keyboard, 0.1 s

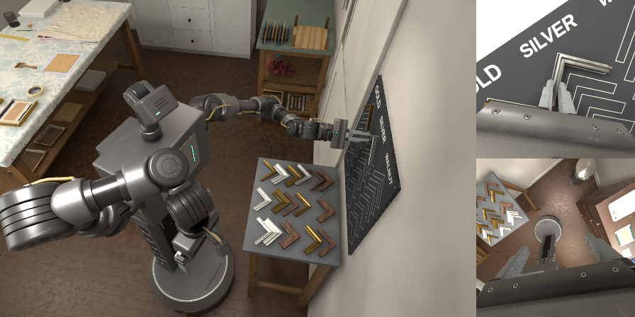R -98 722 291, 0 100 0, -49 0 -87, 110. L 463 845 757, 92 -18 -34, -12 70 -70, 12. Base. Camera 2198, -1 79 62, 100 1 0

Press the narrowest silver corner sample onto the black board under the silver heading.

L> d2 x2
